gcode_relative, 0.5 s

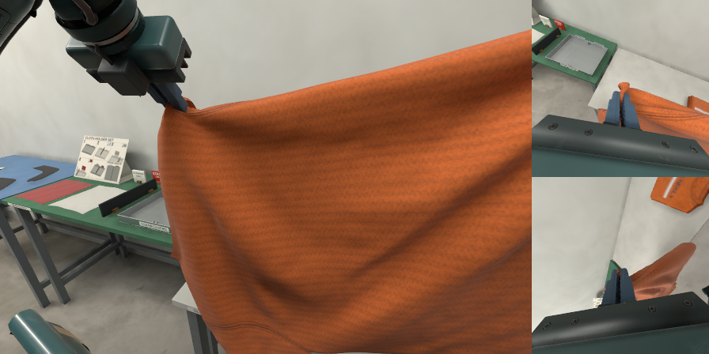R 459 -200 1512, 67 38 -64, -42 -53 -74, 4. L 359 333 1398, 72 26 -64, 34 -94 0, 5. Base. Head 28 22. Camera 111 44 1422, 82 44 -38, 47 -88 0

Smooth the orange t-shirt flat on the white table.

T1 G91 G1 X0.0 Y0.0 Z0.0 A0.0 B0.0 C0.0 S0.9
T2 G91 G1 X0.0 Y0.0 Z0.0 A0.0 B0.0 C0.0 S6.9
